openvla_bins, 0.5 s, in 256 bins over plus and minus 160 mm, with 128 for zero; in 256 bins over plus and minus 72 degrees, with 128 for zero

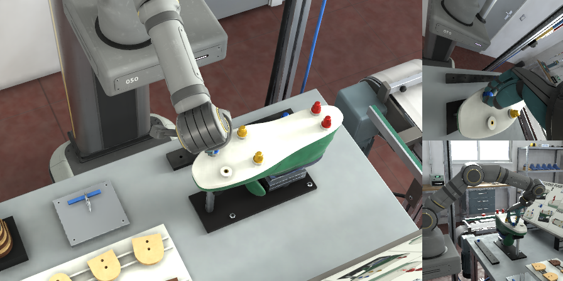R 4 8 1263, -5 58 81, 38 -74 56, 9, tips 13 27 104, 20 47 106, 5 50 106. Base. Camera 1223, 5 -58 -81

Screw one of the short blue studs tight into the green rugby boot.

129 127 128 126 157 169 0 128 132 127 127 125 127 127 125 127 128 128 128
